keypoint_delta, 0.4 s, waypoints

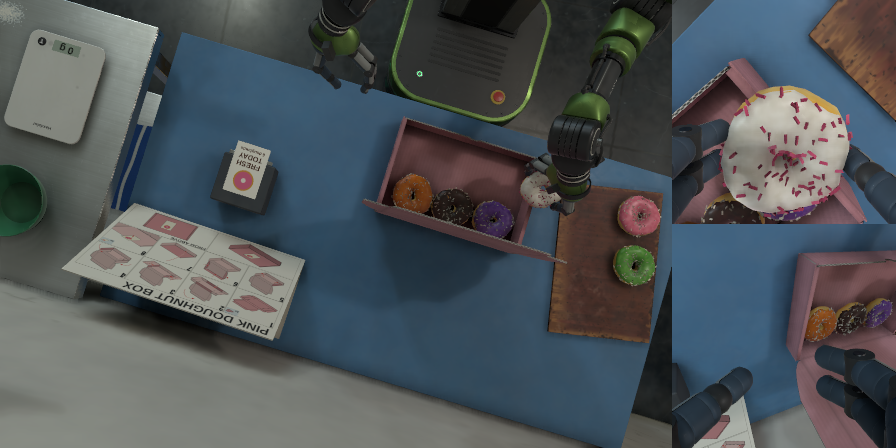R 30 1145 318, 28 83 -48, 93 -36 -10, 43, tips 0 -30 145, 12 29 147, -12 29 146. L 453 1269 122, -4 100 -3, 49 -1 -87, 73, tips 0 45 146, 12 -44 146, -12 -45 147. Base. Camera 1377, 0 100 3, 100 0 0

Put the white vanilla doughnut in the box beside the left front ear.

R501500500495501500503498500t500500500i500500500m500500500 L441540519489501514507499490t500497500i500503500m500502500 B500500500
